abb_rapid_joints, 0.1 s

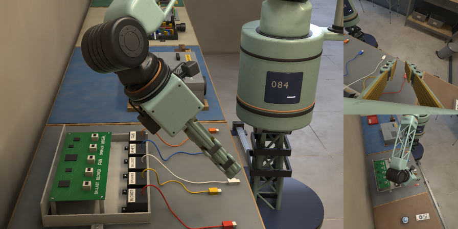R joints 26 63 56 25 91 32, 882 -254 130, -23 59 -78, 91 41 5, 33. Torso joints 158. Base. Camera 1744 -326 648, -90 -4 -43, -4 100 1
MoveAbsJ [26.0,63.5,56.1,25.4,91.0,31.9], vmax, fine, tool0;
g_MoveTo 33.5;
Set_torso [157.9];
Set_base [0.0,0.0,0.0];

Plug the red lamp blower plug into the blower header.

MoveAbsJ [26.9,68.0,51.4,30.9,91.9,38.8], vmax, fine, tool0;
Set_base [0.2,-0.1,0.0];
